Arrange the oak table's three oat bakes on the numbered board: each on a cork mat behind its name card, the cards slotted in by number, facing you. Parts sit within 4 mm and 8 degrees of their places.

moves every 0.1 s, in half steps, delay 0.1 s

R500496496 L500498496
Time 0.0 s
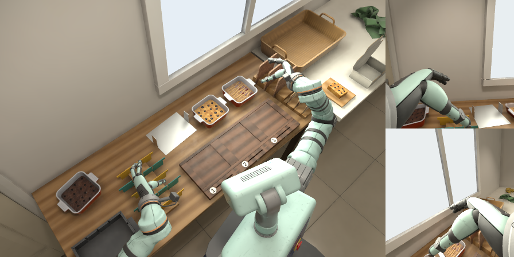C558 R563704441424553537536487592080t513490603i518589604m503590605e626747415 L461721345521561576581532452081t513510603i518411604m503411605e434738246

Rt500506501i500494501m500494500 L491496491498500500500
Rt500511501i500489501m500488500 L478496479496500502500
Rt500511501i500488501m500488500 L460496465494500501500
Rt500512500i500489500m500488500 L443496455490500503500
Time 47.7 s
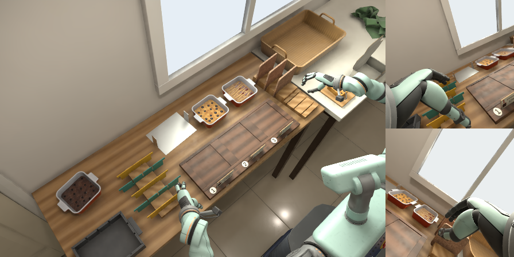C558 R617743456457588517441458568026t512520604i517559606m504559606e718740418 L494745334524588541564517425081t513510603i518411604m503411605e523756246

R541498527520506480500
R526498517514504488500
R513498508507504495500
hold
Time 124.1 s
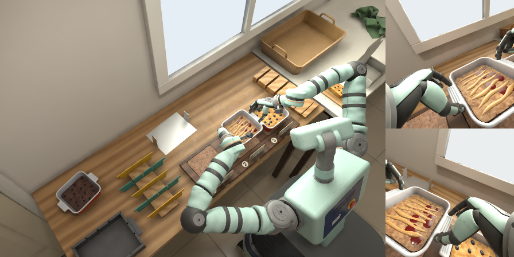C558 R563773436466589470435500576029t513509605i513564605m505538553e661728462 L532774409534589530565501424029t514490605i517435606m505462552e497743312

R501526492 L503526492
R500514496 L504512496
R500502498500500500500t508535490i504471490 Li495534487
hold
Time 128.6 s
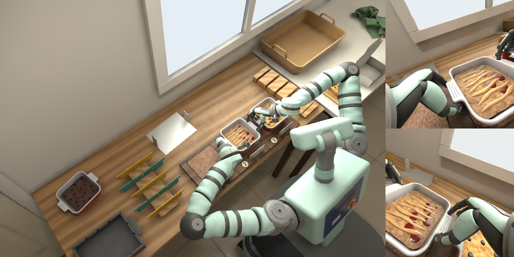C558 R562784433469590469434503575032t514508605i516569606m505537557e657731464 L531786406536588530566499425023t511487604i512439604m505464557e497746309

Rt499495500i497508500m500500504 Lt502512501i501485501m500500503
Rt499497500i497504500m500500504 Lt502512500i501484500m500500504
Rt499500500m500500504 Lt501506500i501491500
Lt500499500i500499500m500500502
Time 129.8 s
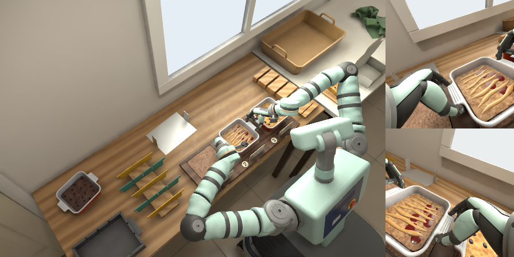C558 R561784433469590469434503575030t512508605i513566606m505537562e655731464 L530785406537588529566497425030t512490605i512433605m505464562e497746307

R506490501t503536489i503468489m500500497 L504490498t503467491i505533489m500500497
R508488501t503535490 L508488501t503466491i506533489m500500497
R510494501m500500497 L510492503t502467491
R510500503m500500497 L508498501m500500497
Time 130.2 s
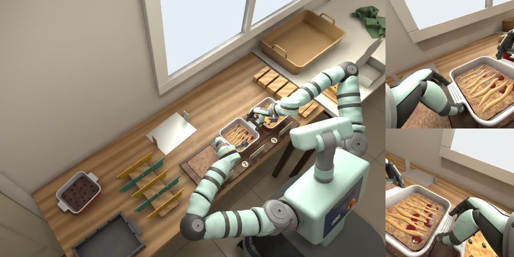C558 R561783433469590469434502575028t511511604i511566605m505537558e656731464 L530785406538588529566497425027t514489604i513435605m505464558e497746308

R506502501 L504502500
R504502498t502518497i503483497m500500499 L502502498t500483497i503516497m500500499
Rt499500500i500499500m500500502 L502498498502500502500t500501500i500499500m500500502
R502496500500502500500t499499500i500501500 L502494498t501504500i499494501m500500502
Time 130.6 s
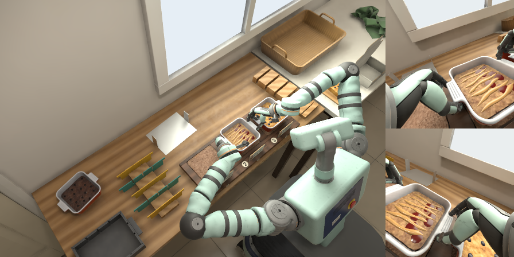C558 R562784433468590470434502575028t511510605i511566605m505537555e657732464 L531785407538588528565496425021t513486604i512441604m505464555e497746309

Rt499499500i499501500 Lt501504500i499495500
Rt500499500i500502500 Lt501504500i500497500
Rt500498500i500503500 Lt501503500i500497500
Rt501493500i501508500m500500502 Lt500507500i501492501m500500502
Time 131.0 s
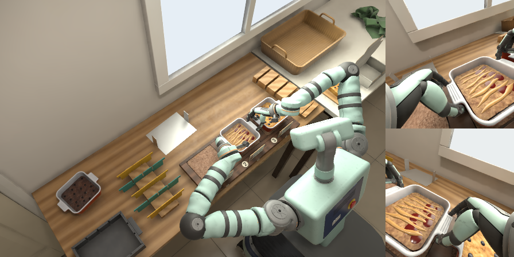C558 R562784434468590470435502576032t511507605i511568605m505537557e657731464 L531785406537588529565497424031t513492604i511433605m505464557e497746309

Rt501494500i501507500m500500503 Lt499507500i501491501m500500504
R502496498t501497500i501504500m500500504 Lt499504500i501493500m500500504
Rt501501500m500500503 Lt499500500i501498500m500500503
R502498498500500502500m500500502 L502494500500500502500t500498500
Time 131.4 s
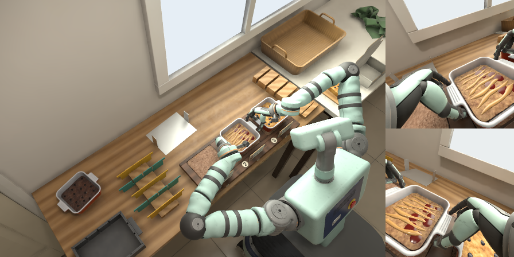C558 R562784434468590470435502576041t512502605i512575605m505537560e657731464 L531785406537588529565497424042t513498604i512424606m505464560e497746309

R500498496502498504500 L502492500501500506500i500501500m500500501
R500498496501498506500t501504500i501496500m500500501 L502492498501498506500t500494500i500505500
Rt500509500i500490500 L502494498t500489500i500511500
Rt500511500i500489500 Lt500488500i500512500
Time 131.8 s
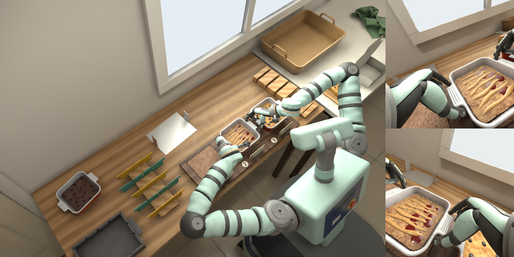C558 R562784433466589470434500575039t512504605i512575606m505537562e657732465 L531785407534589530566500425038t513496604i512426605m505464562e497746309

Rt500510500i500489500 Lt500499500i500508500
Rt501503500i501496500 Lt501494500i501506500
Rt501515498i502484497m500500498 Lt501481497i502518497m500500498
Rt502528494i503472493m500500497 Lt502467492i503528492m500500497
Rt502531492i503470491 Li503528491
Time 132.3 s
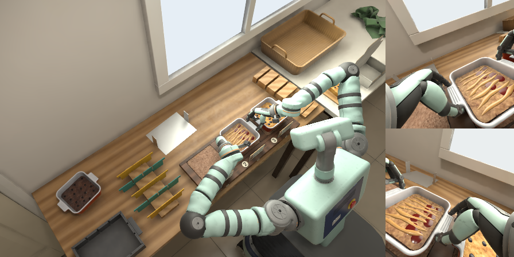C558 R562784433466589470434500575029t513510605i513567605m505537561e657732465 L531784407534589530566500425029t513490604i513434606m505464561e497746309

Rt502534490i504467489m500500497 Lt503465490i504533489m500500497
Rm500500497 L502496498m500500497
hold
Rm500500497 Lm500500497
hold
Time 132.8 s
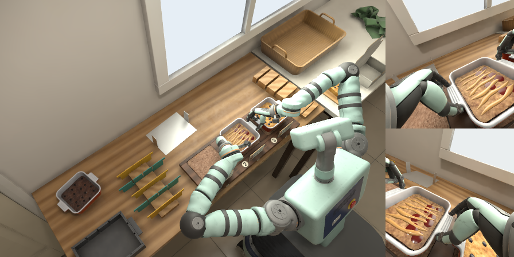C558 R562784433466589470434500575028t512511604i512566605m505537557e657732465 L531784407534589530566500425028t512489605i512434605m505464556e497746310

R502494500 L502494498
R502490500m500500498 L502490498m500499498
R504488498 L504488500
R508490499500502500500 L506488499
R510492499m500501498 L508492499502502500500
